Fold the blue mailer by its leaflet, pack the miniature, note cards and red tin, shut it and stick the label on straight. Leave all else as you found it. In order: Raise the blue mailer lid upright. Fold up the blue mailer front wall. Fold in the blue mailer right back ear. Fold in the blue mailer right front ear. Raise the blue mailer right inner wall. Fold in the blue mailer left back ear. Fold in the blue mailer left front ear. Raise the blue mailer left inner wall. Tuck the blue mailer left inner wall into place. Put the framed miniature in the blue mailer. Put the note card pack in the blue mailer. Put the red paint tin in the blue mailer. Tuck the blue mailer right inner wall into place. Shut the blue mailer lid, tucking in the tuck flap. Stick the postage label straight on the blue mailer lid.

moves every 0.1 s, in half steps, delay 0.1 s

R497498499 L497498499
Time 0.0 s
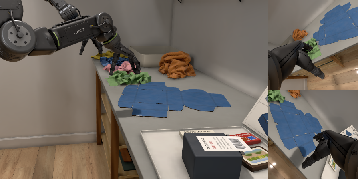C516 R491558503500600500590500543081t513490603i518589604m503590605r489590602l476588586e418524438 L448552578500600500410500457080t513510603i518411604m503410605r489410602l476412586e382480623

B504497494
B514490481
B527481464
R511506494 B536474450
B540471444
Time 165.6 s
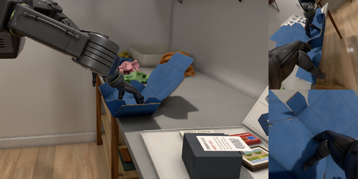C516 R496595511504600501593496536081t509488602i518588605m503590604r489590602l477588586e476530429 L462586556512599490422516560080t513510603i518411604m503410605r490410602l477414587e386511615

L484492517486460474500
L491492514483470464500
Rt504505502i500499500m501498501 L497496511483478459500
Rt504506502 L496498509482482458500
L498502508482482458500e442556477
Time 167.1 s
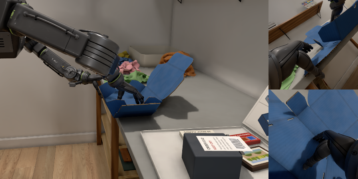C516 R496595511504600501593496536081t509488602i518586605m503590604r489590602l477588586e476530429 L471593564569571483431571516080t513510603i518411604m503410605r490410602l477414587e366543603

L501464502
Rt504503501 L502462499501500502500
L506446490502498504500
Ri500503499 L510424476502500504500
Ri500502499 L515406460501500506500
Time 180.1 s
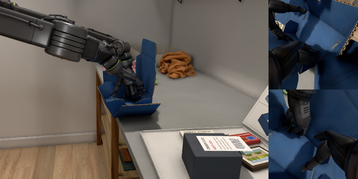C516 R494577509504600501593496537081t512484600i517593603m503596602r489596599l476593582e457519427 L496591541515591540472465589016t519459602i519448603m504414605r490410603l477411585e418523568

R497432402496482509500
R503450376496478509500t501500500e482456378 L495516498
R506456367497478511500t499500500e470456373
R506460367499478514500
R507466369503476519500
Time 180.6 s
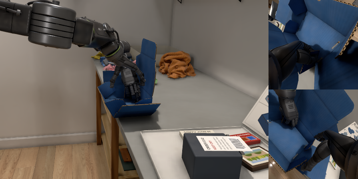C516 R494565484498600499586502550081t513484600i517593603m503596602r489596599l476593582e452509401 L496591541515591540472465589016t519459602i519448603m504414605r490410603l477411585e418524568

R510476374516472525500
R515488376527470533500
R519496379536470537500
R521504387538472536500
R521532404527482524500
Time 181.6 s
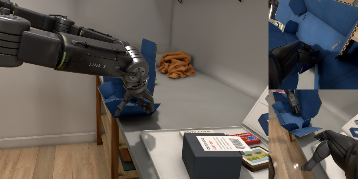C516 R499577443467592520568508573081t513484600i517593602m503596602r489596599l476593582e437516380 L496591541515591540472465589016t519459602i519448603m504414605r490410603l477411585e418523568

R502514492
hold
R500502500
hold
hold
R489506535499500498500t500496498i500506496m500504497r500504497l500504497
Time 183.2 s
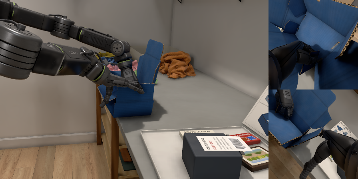C516 R490576476530594514586467540081t513469589i514610589m503611591r489611587l475603573e441526388 L495591541514591540473465590016t518460602i519449603m503415605r490410603l476413586e418524568

R480512581509516479500i504501500l499503496
R484512559i505500500 Lm501495501l500496498
R488512541497504499500i505500501l500501499 Lm502494501l500493496
R490514533i506499501 Lm503494500l501492495
R492514532496500500500 Lm503492500
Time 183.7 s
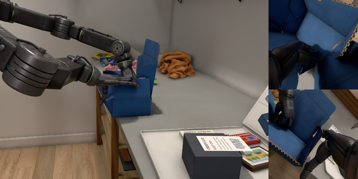C516 R487578488540590516585457530081t513469589i513612587m502611591r489611587l474606569e444535400 L495591541514591540473465590015t518460602i519448603m503415605r490410603l477410584e418524568

R494512526i509497503 Lm503490499l500499499
R497508515i510497503 Lm503489499l499503502
Ri509497503
Ri509497503
Ri509497503
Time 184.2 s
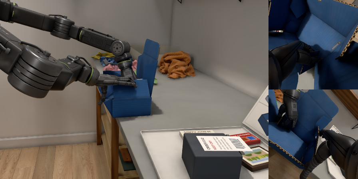C516 R486579492540590516585457530081t513469589i515610589m503611591r489611587l474606569e444536403 L495591541514591540472465590016t518460602i519448603m503415605r490410603l477410584e418524568

Ri510498503
Ri509498502
hold
hold
R505502504498498496500t500501501i505495503m500498501r500499501l501499502 L495518503499500503500
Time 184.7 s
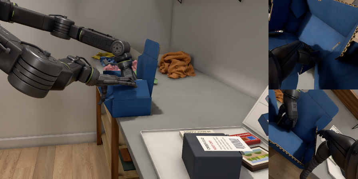C516 R486579492540590515585457530081t513469589i518610590m503611591r489611587l474606569e444536403 L495591541514591540472465590016t518460602i519448603m504415605r490410603l477411585e418524568

R510498506501498493500t500506506i501491507m500492506r500493506l502495506 L495522503494500501500
R510498506500500491500t500511509i500487509m500487509r500488510l502490510 L495524503491502500500
R510498506500500491500t500508508i500488509m500488509r500489509l502490510 L495526503491502500500
R511502503499500494500t501499499i501494504m500494505l501495505
R511502503500498496500t501500499i502498500m500503497
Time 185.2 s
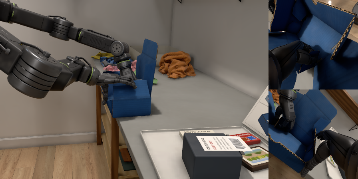C516 R488577493545587517582452529081t512475595i516600599m503598601r489599597l476595580e444537404 L495592541516593533472472592015t518460602i519449603m503415605r490410603l477411584e416525570

R511502503500500496500i502499499 Lm501494500l499504503
R511502503500500496500t500507504i502495502m500499499r500495502l500496503 L497522499m501493500l498505503
R511502503500500496500 Lm501492500l497505503
R510502501500500496500 Lm502491499l497505503
R510502501t501504502i502497502m500498502r500498502l500498502 Lm503490499l497505503
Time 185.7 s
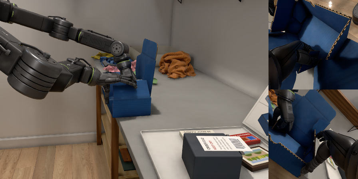C516 R489576494549585519580448529081t512479597i516595600m503598599r489594600l476592583e444538404 L495592541517593533472473592015t518460602i519449603m503416605r490410603l477414587e416526569

R507502501499500498500t501505502i502497502m500498502 Lm504488498
R507502501t501505502i502496502m500497502r500498502l500498502
Rt501506503i502495503m500496502r500497501l500497502
Rt501506503i502495503r500497501
Rt501507503i502494503m500497502r500497501l500498501
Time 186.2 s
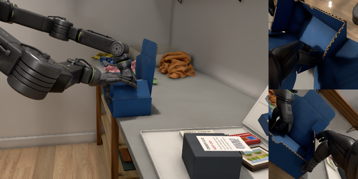C516 R490576494550584519580447528081t512483600i515593602m503594602r490591602l476589585e444538404 L495592541517593533472473592015t519460602i519449603m503415604r490410603l478417588e416526569

Rt501508503i502493503m500497502r500497500l500498501
Rt501504502i502494503m500497502r500496500l500498501
Rt501504501i502494503m500497501l500498501
Ri502493503m500497501r500497500l500498502
R505506502496500505500t501505501m500497501e507492505
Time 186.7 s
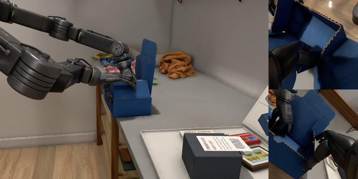C516 R490576494550584519579446528081t512487601i516591603m503590604r490586602l476586587e444538404 L495592541517593533472473592015t519460602i519449603m503415604r490410603l478417588e416526569

R507508512493500513500i502493502r500498500l500498501e513488516
R509510520491500521500r500498500l500498501e519486526
R508514523489500526500t501501501i502495502e519486531
R510518522487500527500t501500500i501498501
R510520522487500530500t501499500m500501500
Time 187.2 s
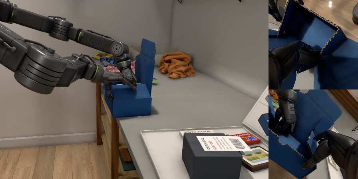C516 R490577498538591515586459531081t512488602i517586605m503588605r490583602l477582589e447535409 L495592541517593533472473592015t519460602i519449603m503415604r490410603l478417588e416526569

R509524520486502533500t501501500i501499500m500499500r500498500
R508528519486502537500
R507530517484500538500t501501500m500499500r500499500
R507532512487500534500
R507530508490500528500
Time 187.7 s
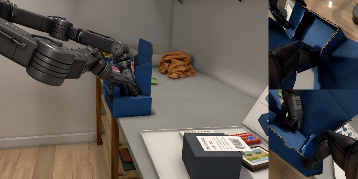C516 R491582501515599505593484534081t512487601i517582606m503587605r490584601l477582589e451533417 L495592541517593532472473592015t519460602i519449603m503414604r490410603l478417588e416526569

R505522502i500504499
R504514498t501501501m500501500
R504512498498500505500
hold
R505510497
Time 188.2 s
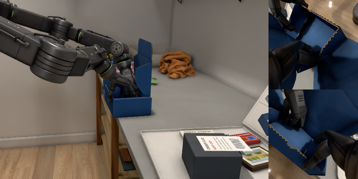C516 R490584502508600503593492535081t512485601i517585605m503588605r490585601l477582589e451532418 L495592541517593532472473592015t519460602i519449603m503414604r490410603l478417588e416526569

hold
R502510492497496504500t501502501l500501500
R490508478495474507500t501501500i500503498m500502499r499501500l500504498e502482470
R483506464491452514500t501500500i500507497m500506498r499506499l500506497
R485502456490440515500t500498499i500509496m500507498r499507498l500508495
R497500456490436515500m500505498r499507498
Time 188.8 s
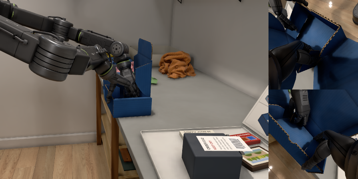C516 R488584499503600501585497552081t513485601i517587605m503592604r490591600l477586587e451528412 L495592541517593532472473592015t519460602i519449603m503414604r490410603l478417588e416526570

R506498460489434513500r499505499
R515498465491432512500l500503498
R521500471493432508500
R526502477498432505500l499503498
R529504482502432504500r500498501l499503498
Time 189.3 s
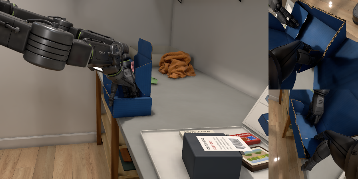C516 R489583491497600493548507587081t513484600i517591603m503596602r489598598l477590584e452521407 L495592541517593532472473592015t519460602i519449603m503414604r490410603l478417588e416526570

R529506487505432502500l499503498
R529510491506432499500r500498501
R530512497506434499500
R530516502507436501500i501503498r500498501
R527516504507444501500i501504497r500499500
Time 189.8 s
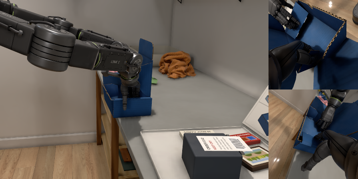C516 R496585489500600496498504600081t513484600i517592603m503595602r489596599l476593583e453525414 L495592541517593532472473592015t519460602i519449603m503414604r490410603l478417588e416526570

R518512504507460501500i501505496
R511508503504478500500i500505496
Ri500503496l500500499
Ri500500499
R502502499497500499500i500498502l500500499
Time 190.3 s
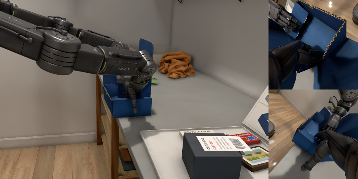C516 R499587490500600501474499597081t513484600i518597599m503596602r489595599l477592583e453527421 L495592541517593532472473592015t519460602i519449603m503414604r490410603l478417588e416526570

Rl500500499
Rl499503497
Rt500501501i500495503m500499503r500491503
Rt501510504i500487504r500487504
Rt502512504i500497502m500499502r498486503
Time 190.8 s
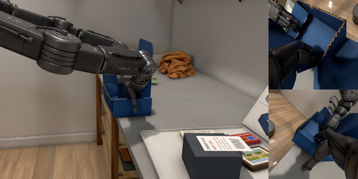C516 R499587490500600500474500597081t513484601i518594602m503596603r489592601l477591584e453527421 L495592541517593532472473592015t519460602i519449603m503414604r490410603l478417588e416526570

Rt503519504i500501500m500491501r500503500
Rt503528504i500502499m500486502r500505499
Rt502527503i500495502m500486502r501497500
Rt502527500i500490503m499489502r500487502
Rt502519498i501486504m498486501r499486502
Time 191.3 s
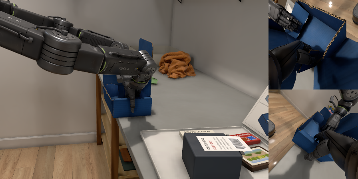C516 R499587490500600500474500597059t516517607i518589604m503587606r489587602l477592583e453527421 L495592541517593532472473592015t519460602i519449603m503414604r490410603l478417588e416526570

Rt502513497i502486503m497486500r497486501
Rt501508497i503486502m497486499r496486500
Ri504486501m499486499r497486499
Rt500507497i503486500m501487498r498486499
Rt499508497i501486500m503490499r499487498
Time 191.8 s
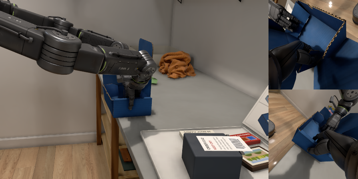C516 R499587490500600500474500597026t518532605i522571608m500570606r486568603l475591583e453527421 L495592541517593532472473592015t519460602i519449603m503414604r490410603l478417588e416526570

Rt498510496i497486499r501487497
Rt498511495i495487498r502488497
Rt497513495i495487498m501496499r504489498
Rt497503499i497483497m501499500r504499500l502493504
R501502502495500498500t499514493i498478494m501496499r503498500l502489506
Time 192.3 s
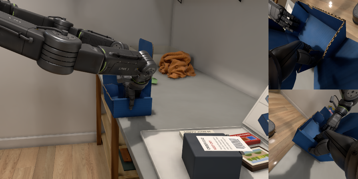C516 R499587490500600500474500597015t516533604i519561607m503562605r487559602l475592583e453527421 L495592541517593532472473592015t519460602i519449603m502414604r490410603l478417588e416526570

R500504504487500498500t502526485i498474491m501493498r502496499l501486507
R499506507484500495500t503529483i498474491r500496499l500490504
Rt503527485i497476492r500497499l499492501
R499504507503500501500r500497500l499492500
R500502504519500506500l499489500e494512494
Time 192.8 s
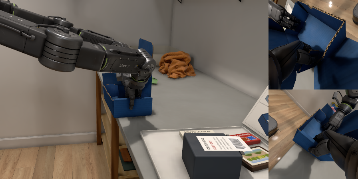C516 R499587490502600493475508596010t515534603i518555607m504557603r489556601l476572592e454526422 L495592541517593532472473592015t519460602i519449603m502414604r490410603l478417588e416526570

R501502502529500507500i500477492l499490500
R501502502532500508500t505527485i501477491r500496499l499494501
R501502502530500509500
R498502501527500508500t503525486i493480492m500498500r500495499
R496502502519498506500i490483493l501500500
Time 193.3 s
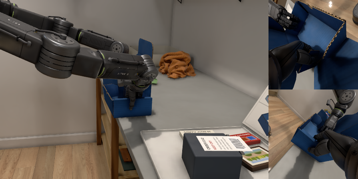C516 R499587490497599513475487596008t518533604i527552607m504555603r489554602l475561593e452531419 L495592541517593532472473592015t519460602i519449603m503415604r490410603l478417589e416526570

R497500504512498505500i492484494m500500499r500499500l502492499
Rt502526485i497482493m500499499r500498500
R499500507503500501500
Rt503524487
hold
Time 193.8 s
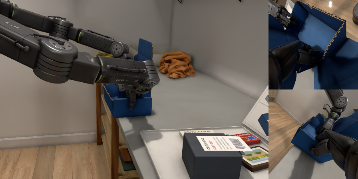C516 R499587490495598520474480595008t516535603i519554607m504556603r488555603l476556592e451532419 L495592541517593532472473592015t519460602i519449603m503415604r490410603l478417589e416526570

Rr500496499l500496499
R499502507504502503500t503521489i499485494m500500501r500497499l500497499
R501508506513502502500t502516493i499488496m500502501
R500514504521500505500t502512495i499490497
R499518503526500506500t501510496i499491497m500503500l500498500
R499522503524500507500t501508497i499492498r501498499
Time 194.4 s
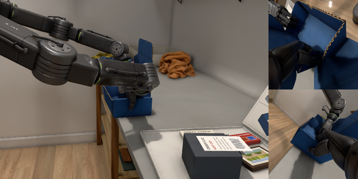C516 R499588490493596527475472593010t516533603i519554607m504558604r488555602l476556592e450535420 L495592541517593533472473592015t519460602i519449603m503415604r490410603l478417588e416526570

R500526504517502507500t501507498m500502501
R498528505509502504500t501506499i498492498
R498530505t497506499i498489497r501498500l501497499
R498532505t497507498
R499532503501502502500m500501500
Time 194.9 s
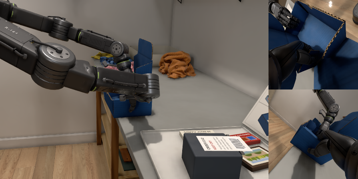C516 R499589490491593537475462589013t516531604i518553606m504560605r489555602l477557592e449537423 L495592541517593533472473592015t519460602i519449603m502414603r490410603l478417588e416526569

R499534503l500499500
R499538503i499491497
R499540503502500504500t498507498r500498499l500499500
Rt498508498l500499500
Rl500499500
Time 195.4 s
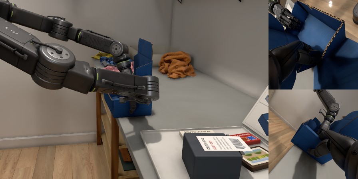C516 R499591490491592538476461589015t516530604i518553606m503561605r489555602l477558592e449538424 L495592541517593533471473592016t519460602i519449603m502413603r490410603l477417589e416526569

Rr500499500l500499500
R498534501
hold
R498532501496500502500t499513496i499488497m500499499r500498499l500499500 Lt499486493i499510496m501499501l500497498
R498528501488500499500t500523491i499483495m500496499r501496499 Lt500497498i500502499m500500501l500499500
R499524503479500495500t501530485i498479492m500494498l500498500 L499518498t500501500i500499500m500499500
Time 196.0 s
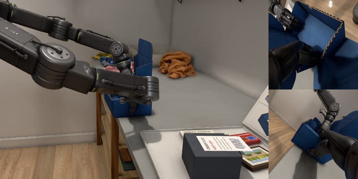C516 R499591490492593535475464590013t515531604i518553606m503560604r489555602l477559592e449537424 L495592541517593533471473592016t518461602i519449603m501414603r490410603l478417588e416526569

R498520505474502494500e508482489 L500516500t500501500i500498500m501497500l499499500
R498516505471500493500e510476493 L499510503t500501500i500497501m501495501l500498499
R499510507469502494500 L499500503t500501500i500497501m502494501l500498499
R499506507472500495500 L499490503t499511501i501490501m502493501l500496498
R501506506482502496500l500498500 L499480503t496529501i500483501m502493501
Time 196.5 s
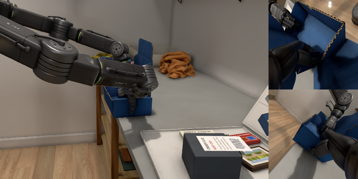C516 R499591490497599514474486596009t514534603i513553606m503556603r490555602l477557592e452532421 L495592541516593533472472592024t518465603i519444604m501413604r489410603l477414587e416525570

R499508503492500498500 L498460501t495534500i499484501m503493501l499498499
L490420503t496522500m502499501e497456529
L481392508498496501500t498509500i499496501m501502501e489444542
Rt503526486i504478492r500496499l500498500 L471400522489480506500e476452552
L465426537481464510500t499500500i500499500e465472553
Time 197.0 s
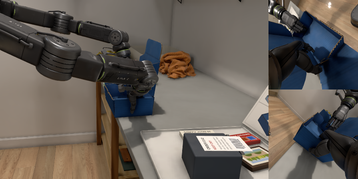C516 R499591491498599511474489596008t514534603i513553606m503556603r490554602l477555592e452531421 L492575543513594533469472591064t513495604i518427606m503409605r490410603l476412586e414517577

L461452546474450514500l500501501e460484553
L460464551470444516500l500502501
L459468554467442515500m500502500l500503502
L459468554467442515500m500503500l500503502
L457470555467442515500m500504500l500503502
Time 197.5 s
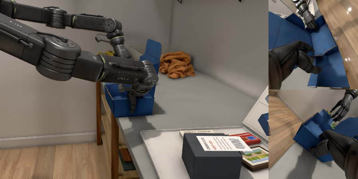C516 R499591491498599511474489596008t514534603i514553606m503556603r490554602l477555592e452531421 L483566553493599512436487576063t513495604i518427605m503411605r490410603l476415588e403514590

L459470554468442517500m500504500r500501499l500504502
L457472555470442516500m500505500r500503499l500504502
L459472554469444514500m500505500r500504500l500504502
L460472551471446513500m500505500r500504500l500503501e438490536
L465476544474452512500m500504500r500504500l500504501e445486529
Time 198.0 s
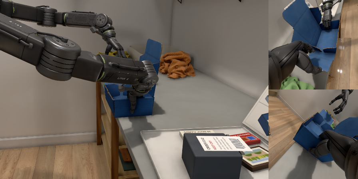C516 R499591491498599511474489596008t514534603i514553606m503556603r490554602l477555592e452531421 L473560565483597482410492543060t512495604i518427605m504419605r490414602l477421590e388513600

L475484529482468509500m500504500r500504500l500503501
L485492515489482506500m500504500r500504500l500502501
L494496506m500505500r500504500
Rt504526486l501498500 Lm500504500r500505500
Lr500505500
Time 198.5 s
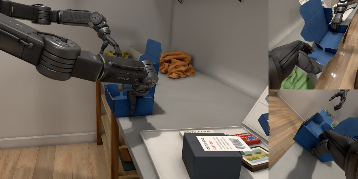C516 R499591491498599511474489596008t514534603i514553606m503556603r490554602l477555592e452531421 L470557568483594471405491529057t513495604i518427605m504425605r490421602l477424592e383511603

Lr500505500
hold
hold
hold
L501500497
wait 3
R495514498 L495530521502500499500
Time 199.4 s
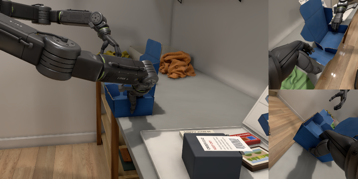C516 R499591491498599511474489596008t515534603i514553606m503556603r490554602l477554592e452531421 L470557568483594472405491529056t513495604i518427605m504426605r490425602l477425592e383512603

R495518498 L493562542504500500500
L491584559506500499500
R496518500 L494584553506502499500
L503568510507504496500
Rt502526486l500498499 L513544461509508495500
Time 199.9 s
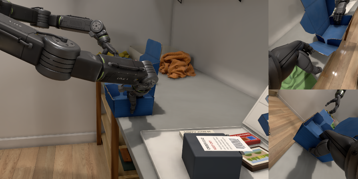C516 R499591491499599511474489596008t515534603i514553606m503556603r490554602l477554592e452531422 L469572578483595474405491530056t512495604i518427605m504426605r490425602l477425592e382518602

R495518498 L520508437514522488500
L523480438517538482500
L524464444519550476500i500499500e530490488
L524464451516554475500i500499500e527492488
L521472455511556474500e526500486
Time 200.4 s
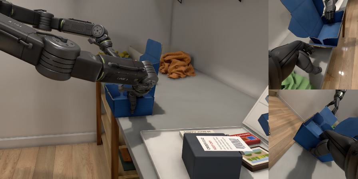C516 R499591491499599511474489596008t514534603i514553606m503556603r490554602l477554591e452531422 L474571566491599489414498551056t512495604i518427605m504426605r490425602l477425592e388517599

L523482458504556473500e529510482
L524490460498556476500
L527494461494558480500
L527494462490558485500
L527496461487556489500
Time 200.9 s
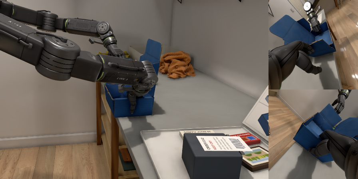C516 R499591491499599511474489596008t514534603i514553606m503556603r490554602l477554591e452531422 L480568558505599491445510583056t513495604i518426605m503426605r490425602l477425592e396521593

L524500455492542493500
L518506449499528498500
L516510446504516500500
L514512447505512502500
L513520457508508502500
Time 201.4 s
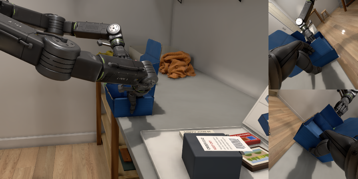C516 R499591491499599511474489596008t514534603i514553606m503556603r490554602l477554591e452531422 L484569547505599486469515594055t513495604i518427605m503428605r490425602l477425592e406523584

L510530467509506504500
L509536475511506503500m500498500
L506540478511506503500i500496500m500499500
L504538486513504502500
L502536495513502502500
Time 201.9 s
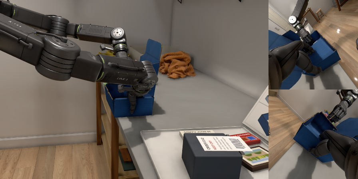C516 R499591491499599511474489596008t514534603i514553606m503556603r490554602l477554591e452531422 L486575541502600492475508596056t513495604i518427605m503426605r490425602l477425592e410525578

L500534500513500502500i500498500e509500488
L499536503511500503500i500501500m500499501e509498488
L498534505e506504490
L498530505
L498528508
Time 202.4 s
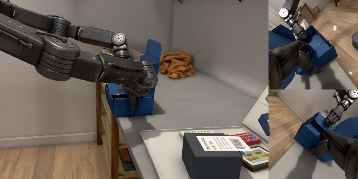C516 R499592490499599511474489596006t514536602i515552606m503555603r490553602l477554591e452531422 L486583541500600499475501597057t513495604i518426605m503425605r490425602l477425592e412526576

L498526508
L498518505
L499510503
Lm500501500
hold
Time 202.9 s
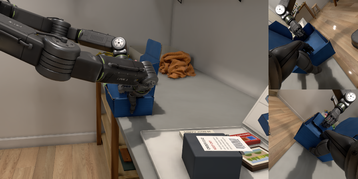C516 R499592490499599511474489596005t514536602i515552606m503555603r490553602l477554591e452531421 L486586542500600499475501597057t513495604i518426605m504425605r490425602l477425592e412527575

Lm499502500
Li500501500
Lt501492500i500500501m500499500r500507500
Lt502479501i500500501r499510501
Lt501482501i500503500m500503500r497510501
